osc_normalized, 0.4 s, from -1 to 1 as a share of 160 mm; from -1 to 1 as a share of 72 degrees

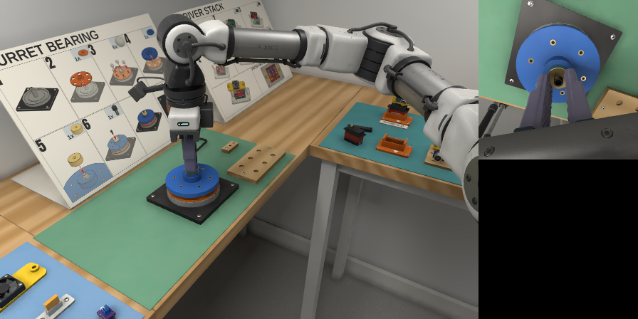R 720 2 77, 0 0 -100, 59 -81 0, 16. Base. Camera 311 434 453, 48 -69 -53, -82 -57 0

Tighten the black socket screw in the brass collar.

[0.000, 0.000, 0.000, 0.001, 0.000, 0.003, 0.97, 0.000, 0.000, 0.000]
